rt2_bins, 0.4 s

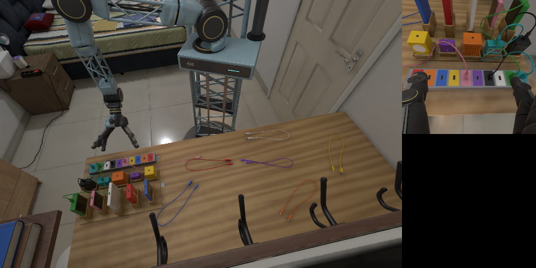R 513 -386 133, 70 29 -65, 43 -90 6, 152, tips 0 -89 178, 30 124 157, 0 89 179, -30 125 156. Camera 904 253 1016, -54 -21 -81, -31 95 -4

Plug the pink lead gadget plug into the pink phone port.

0 124 143 137 124 136 114 6 128 134 128 128 128 128 128 122 128 128 128 128
